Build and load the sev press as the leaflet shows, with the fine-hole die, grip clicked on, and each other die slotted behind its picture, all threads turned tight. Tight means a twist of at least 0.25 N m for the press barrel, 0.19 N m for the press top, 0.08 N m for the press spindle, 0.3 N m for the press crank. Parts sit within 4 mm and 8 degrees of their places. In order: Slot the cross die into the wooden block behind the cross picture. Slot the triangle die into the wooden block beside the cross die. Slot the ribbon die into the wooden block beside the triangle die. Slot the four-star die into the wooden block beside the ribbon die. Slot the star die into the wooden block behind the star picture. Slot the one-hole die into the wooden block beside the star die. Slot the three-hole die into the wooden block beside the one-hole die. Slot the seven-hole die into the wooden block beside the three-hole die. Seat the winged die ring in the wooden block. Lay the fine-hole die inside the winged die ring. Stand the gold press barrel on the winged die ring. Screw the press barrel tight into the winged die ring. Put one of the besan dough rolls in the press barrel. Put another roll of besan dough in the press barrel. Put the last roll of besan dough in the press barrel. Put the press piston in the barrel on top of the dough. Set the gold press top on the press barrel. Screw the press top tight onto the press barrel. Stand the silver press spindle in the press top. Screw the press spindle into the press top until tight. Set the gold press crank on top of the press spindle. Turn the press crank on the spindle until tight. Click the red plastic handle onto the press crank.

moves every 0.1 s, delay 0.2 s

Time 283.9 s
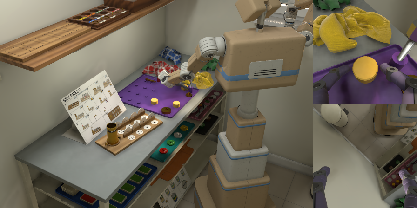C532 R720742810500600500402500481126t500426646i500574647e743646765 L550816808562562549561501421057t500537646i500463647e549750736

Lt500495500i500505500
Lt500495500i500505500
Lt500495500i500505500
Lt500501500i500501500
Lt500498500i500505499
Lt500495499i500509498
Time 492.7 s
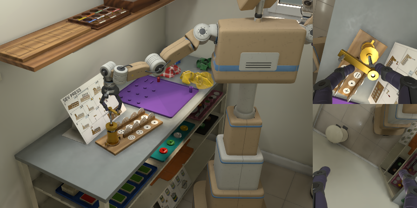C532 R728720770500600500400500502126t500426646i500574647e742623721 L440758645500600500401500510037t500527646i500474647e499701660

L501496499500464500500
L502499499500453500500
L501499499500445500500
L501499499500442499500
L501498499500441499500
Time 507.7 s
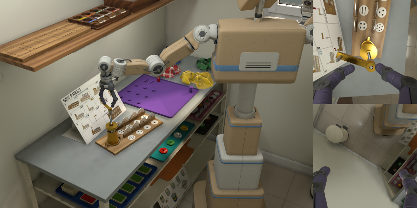C532 R728720770500600500400500502126t500426646i500574647e742623721 L435756653500600500597500475038t500527646i500473647e499708670

L501499499500442500500
L501499499500441500500
L501498499500442500500
L502498499500442500500
L501498499500441500500
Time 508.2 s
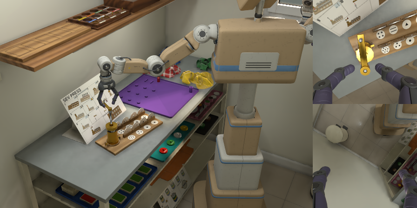C532 R728720770500600500400500502126t500426646i500574647e742623721 L435756653500600500575500566038t500527646i500473647e499708671

L501498499500442500500e496495502
L501498498500442500500
L502499499500441499500
L501498499500441499500
L501499499500443500500
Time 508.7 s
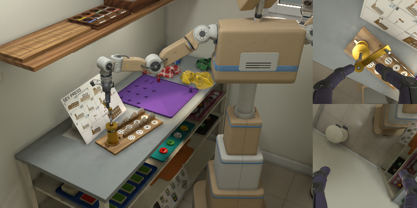C532 R728720770500600500400500502126t500426646i500574647e742624721 L435756653500600501464499593038t500528646i500473647e496704673

L501498499499444500500
L502498499499451499500
L502498499500463499500
L501498499500479500500
L501498499500493500500
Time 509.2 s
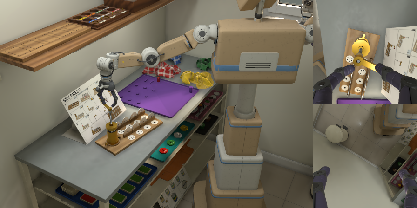C532 R728720770500600500400500502126t500426646i500574647e742624721 L435756653500600500405500531038t500528646i500473647e492696676

hold
hold
L498504504500501500500
L495510508
L497512506
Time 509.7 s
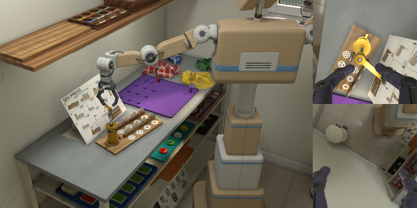C532 R728720770500600500400500502126t500426646i500574647e742624721 L435756653500600500402500519038t500528646i500473647e491695676

L499510501
L500506498
L500501498500503501500
L502499500500515500500
L505498502500529500500
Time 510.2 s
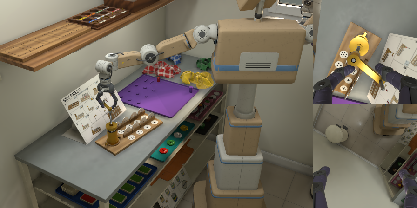C532 R728720770500600500400500502126t500426646i500574647e742624721 L433762655500600500402500522038t500527646i500473647e491696678

L509498503500540501500e511525498
L512499504500548501500e516531494
L514499503500551500500e518530490
L514499500501550499500t500499500e518526489
L514499496501549499500e517521489
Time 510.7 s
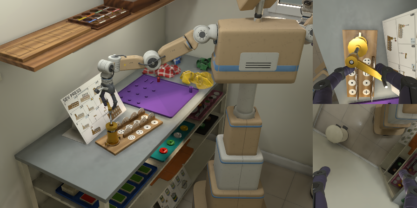C532 R728720770500600500400500502126t500426646i500574647e742623721 L437762657499600499443500582039t500528646i500473647e498708675

L514499493501547500500e515517491
L511499493501541500500
L508499493500531500500
L505499495500519500500t500498500
hold
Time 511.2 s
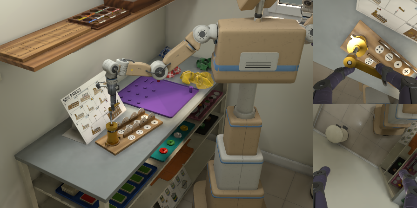C532 R728720770500600500400500502126t500426646i500574647e742623721 L442762655500600500513500599038t500529646i500474646e505717671

Lt500497499
hold
hold
L502500498500503500500
L502500498500505500500i500498501
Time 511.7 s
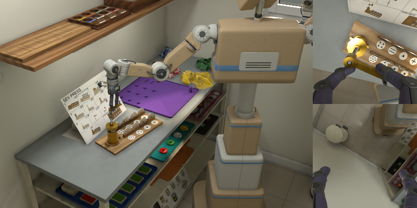C532 R728720770500600500400500502126t500426646i500574647e742623721 L443762655500600500523500597037t500528646i500474646e505717671

L502499498501504500500t500496500
Li500497501
Lt500496499
L501500498
L501500498500499500500
L499500501500484500500
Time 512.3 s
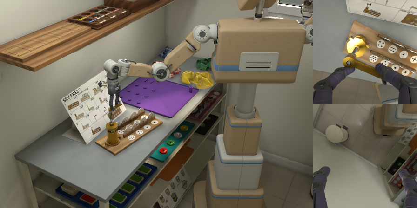C532 R728720770500600500400500502126t500426646i500574647e742623721 L443762655500600500526500597038t500528646i500473646e505717671

L496500503500470500500
L497499502501476500500
Lt500499500i500501500
Lt500502501
hold
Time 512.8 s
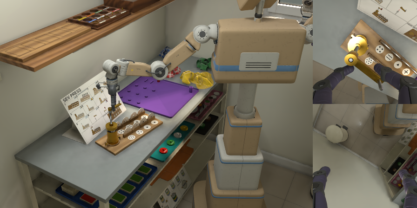C532 R728720770500600500400500502126t500426646i500574647e742623721 L442762655500600501495499600036t500525645i500472647e504716671

L501496499
L500485500t500501500
L498476503500501502500
L491487518501504506500
L484506535502507508500
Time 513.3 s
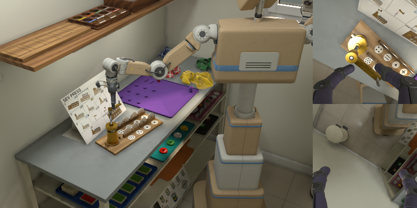C532 R728720770500600500400500502126t500426646i500574647e742623721 L441757656499600500496500600038t500527646i500473647e503714670

L486520546503508508500
L495527550503509508500
L509528548503509508500
L521526547504509507500
L532521545504510506500
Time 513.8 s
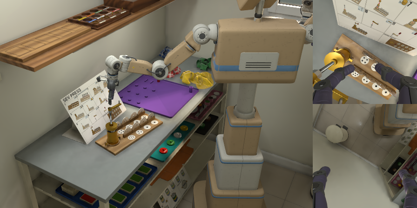C532 R728720770500600500400500502126t500426646i500574647e742623721 L437767680485599505511496599038t500527646i500473647e508724684

L539516541504510506500
L544512539504511505500
L545508539504511504500
L545506541505512504500
L542505542505512504500
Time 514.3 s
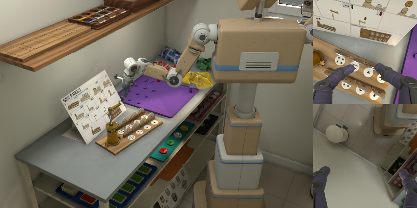C532 R729720770500600500400500502126t500426646i500574647e742623721 L460776706476596516533492594038t500527646i500473647e532739691

L535505544505513504500
L529506545505513503500
L521506538505512503500
L513505527504509502500
L507503515503505501500
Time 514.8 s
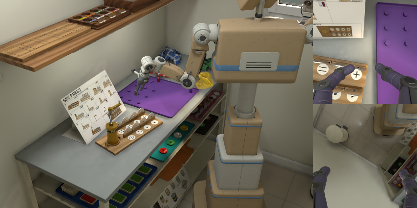C532 R729720770500600500400500502126t500426646i500574647e742623721 L475778727475592529552488585038t500527646i500473647e550743699

hold
hold
hold
hold
hold
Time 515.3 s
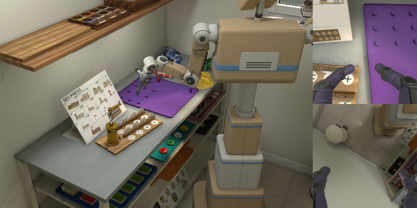C532 R729720770500600500400500502126t500426646i500574647e742623721 L477779731475591532556486582038t500527646i500473647e552743703

L499500499
hold
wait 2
B502501500
B509502500
B518504499
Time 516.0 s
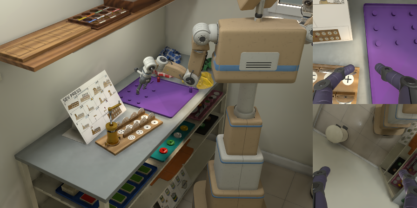C532 R729720770500600500400500502126t500426646i500574647e742623721 L476780731475591532556486582038t500527646i500473647e552743704

L499500502 B527507499
B534508499
B538509499
B539509499
B539509499
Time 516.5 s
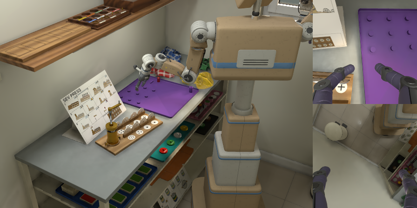C532 R726720785500600500400500502126t500426646i500574647e738623736 L473780747475592532556486582038t500527646i500473647e549743719

B534508499
B528507499
B519505499
hold
hold
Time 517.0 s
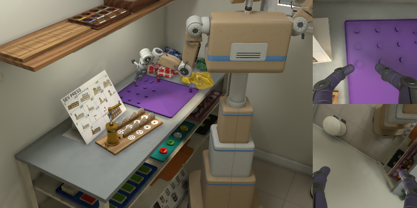C532 R722720802500600500400500503126t500426646i500574647e736623751 L470780764476592532556486582038t500527646i500473647e545743736

hold
hold
hold
hold
hold
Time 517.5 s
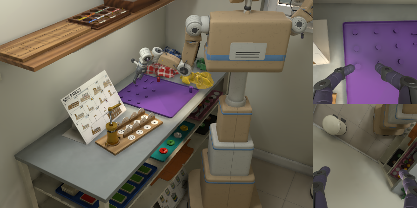C532 R723720801500600500400500503126t500426646i500574647e735623752 L470780764476591532556486581038t500527646i500473647e545743736

hold
hold
hold
L506501512498500500500t500499500i500502500
L512504526497501500500t500496499i500507498
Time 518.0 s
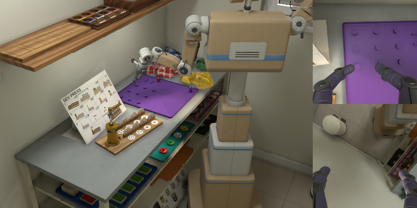C532 R722720801500600500400500503126t500426646i500574647e735623752 L470780764476591532556486582038t500527646i500473647e545743736

L518505537496502501500t500499500i500502500
L523504546496502501500
L527505550497502501500
L528507550497503501500i500499500
L528509552498504502500
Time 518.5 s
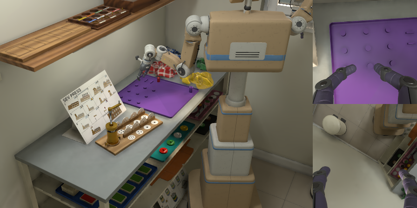C532 R722720801500600500400500503126t500426646i500574647e735623752 L480783785475593526558493581034t500526646i500475647e542743730

L527511552499504502500
L527513552501505502500
L526515551502506503500
L526515550503507504500
L525516551504509506500
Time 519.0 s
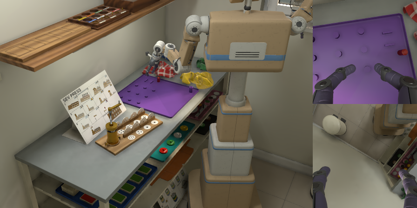C532 R722720802500600500400500503126t500426646i500574647e735623752 L494790812473593525565498576034t500526646i500475647e543741743

L521517547506510507500
L518519542508510507500
L513521528507508506500
L506520512506506504500
L502512503
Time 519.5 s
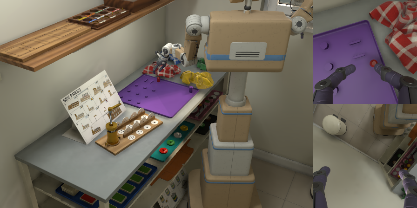C532 R723720801500600500400500503126t500426646i500574647e735623752 L504801835467587537576501565034t500526646i500475647e552736755

L501504500
hold
hold
hold
hold
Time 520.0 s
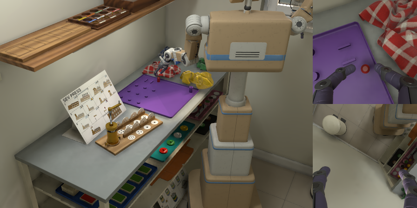C532 R723720801500600500400500503126t500426646i500574647e735623752 L505805837467585541578500563034t500526646i500475647e553736755

L499506498
L499514498501501501500
L499518499
L499517499
L499515499
L499513498
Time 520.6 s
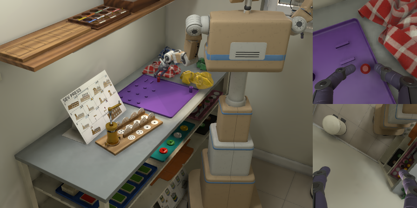C532 R723720801500600500400500503126t500426646i500574647e735623752 L505811837466584542578500562034t500526646i500475647e551736756

L500507498
hold
hold
hold
hold
L500498499t500495500i500505500
